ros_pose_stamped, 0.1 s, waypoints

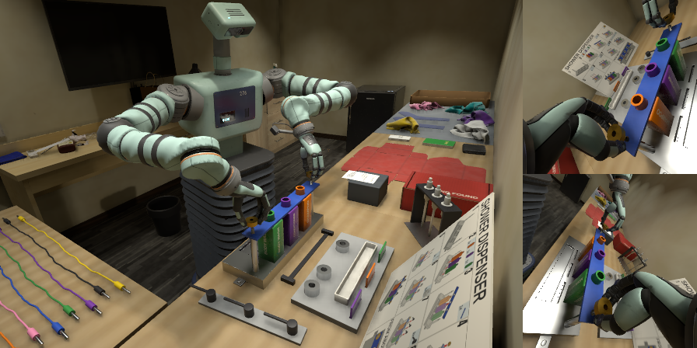R 554 -304 175, 0 1 -100, 26 97 1, 22, tips 13 21 104, 19 56 105, 5 54 106. L 479 -14 176, 0 0 -100, -98 17 0, 21, tips 13 -21 104, 20 -55 105, 5 -54 105. Base. Camera 1030 -656 544, -71 58 -40, 65 76 -6
right_pose: {position: {x: 0.5541, y: -0.3045, z: 0.1748}, orientation: {x: 0.131, y: 0.991, z: 0.004, w: 0.001}}
right_gripper: {position: 0.0216}
right_thumb: {thumb_x: 0.0128, thumb_y: 0.0210, thumb_z: 0.1042}
right_index: {index_x: 0.0195, index_y: 0.0559, index_z: 0.1053}
right_middle: {middle_x: 0.0050, middle_y: 0.0544, middle_z: 0.1057}
left_pose: {position: {x: 0.4789, y: -0.0140, z: 0.1763}, orientation: {x: 0.642, y: -0.766, z: -0.002, w: 0.000}}
left_gripper: {position: 0.0212}
left_thumb: {thumb_x: 0.0127, thumb_y: -0.0208, thumb_z: 0.1045}
left_index: {index_x: 0.0199, index_y: -0.0549, index_z: 0.1050}
left_middle: {middle_x: 0.0053, middle_y: -0.0544, middle_z: 0.1050}
base: {forward: 0.0000, left: 0.0000, turn_left: 0.000}

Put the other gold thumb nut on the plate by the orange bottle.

right_pose: {position: {x: 0.5551, y: -0.3033, z: 0.1679}, orientation: {x: 0.066, y: 0.998, z: 0.003, w: 0.002}}
right_gripper: {position: 0.0072}
right_thumb: {thumb_x: 0.0137, thumb_y: 0.0332, thumb_z: 0.1012}
right_index: {index_x: 0.0185, index_y: 0.0497, index_z: 0.1041}
right_middle: {middle_x: 0.0049, middle_y: 0.0482, middle_z: 0.1034}
left_pose: {position: {x: 0.4799, y: -0.0134, z: 0.1688}, orientation: {x: 0.691, y: -0.723, z: 0.000, w: 0.000}}
left_gripper: {position: 0.0069}
left_thumb: {thumb_x: 0.0145, thumb_y: -0.0400, thumb_z: 0.0990}
left_index: {index_x: 0.0183, index_y: -0.0444, index_z: 0.1015}
left_middle: {middle_x: 0.0050, middle_y: -0.0451, middle_z: 0.1012}
